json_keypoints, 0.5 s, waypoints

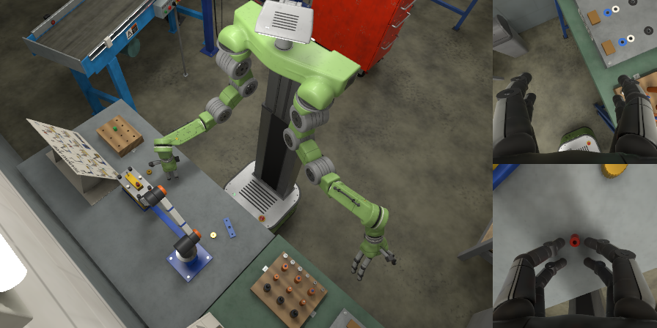R 473 -248 22, 0 0 -100, -50 -87 0, 28, tips 19 -22 147, 18 22 147, -18 22 146, -18 -22 147. L 269 719 261, 17 47 -87, 91 -42 -5, 126, tips 18 74 147, 18 -74 147, -18 -74 147, -18 74 147. Base. Camera 845 541 1505, -39 -32 -86, -68 73 4
{"right": {"points": [473.1, -248.8, 141.8, 485.0, -227.3, 21.9, 461.2, -269.1, 21.7], "thumb": [18.7, -22.1, 146.8], "index": [18.4, 22.1, 146.5], "middle": [-18.4, 22.0, 146.4], "ring": [-18.4, -21.8, 146.5]}, "left": {"points": [249.4, 662.7, 364.5, 335.8, 688.7, 256.8, 203.2, 749.5, 264.3], "thumb": [18.4, 74.0, 146.6], "index": [18.4, -74.0, 146.6], "middle": [-18.4, -74.0, 146.6], "ring": [-18.4, 74.0, 146.6]}, "base": [0.0, 0.0, 0.000]}

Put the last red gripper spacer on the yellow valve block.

{"right": {"points": [472.6, -249.0, 135.7, 483.1, -232.4, 15.7, 463.5, -266.1, 15.7], "thumb": [18.7, -17.1, 146.8], "index": [18.4, 17.1, 146.5], "middle": [-18.4, 17.0, 146.4], "ring": [-18.4, -16.8, 146.5]}, "left": {"points": [249.2, 662.7, 364.6, 335.6, 688.8, 256.9, 203.0, 749.6, 264.3], "index": [18.4, -74.1, 146.5], "middle": [-18.4, -74.1, 146.5]}, "base": [0.0, 0.1, 0.000]}
